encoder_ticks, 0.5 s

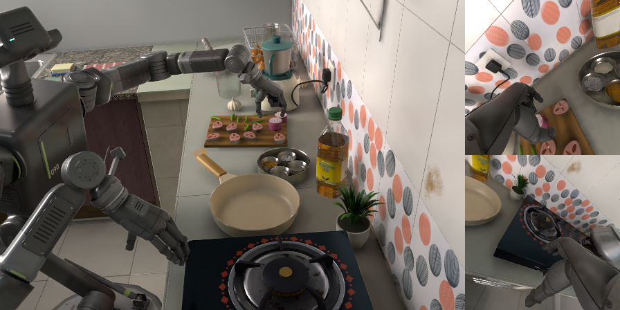R joints 70 59 -40 130 -117 101 -125, 434 -244 984, 0 0 -100, 100 0 0, 96, tips 15 -12 123, 21 106 124, 4 106 125, -13 107 122, -28 104 102. L joints 75 70 -60 83 67 -65 25, 569 493 909, -1 -1 -100, -98 -20 1, 39, tips 15 -10 124, 15 -83 126, 6 -44 74, -10 -40 66, -21 -39 60. Torso joints 224. Base. Camera 763 -859 1631, -21 81 -54, 98 20 -7
2839,2716,1590,3531,712,3192,631,96,15,-12,123,21,106,124,4,106,125,-13,107,122,-28,104,102,2903,2839,1361,2992,2812,1308,2329,39,15,-10,124,15,-83,126,6,-44,74,-10,-40,66,-21,-39,60,224,0,0,2048

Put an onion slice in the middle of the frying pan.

2839,2716,1590,3531,712,3192,631,96,15,-12,123,21,106,124,4,106,125,-13,107,122,-28,104,102,2861,2832,1370,2849,2848,1387,2219,39,15,-10,124,15,-83,126,6,-44,74,-11,-40,66,-21,-39,60,224,0,0,2048
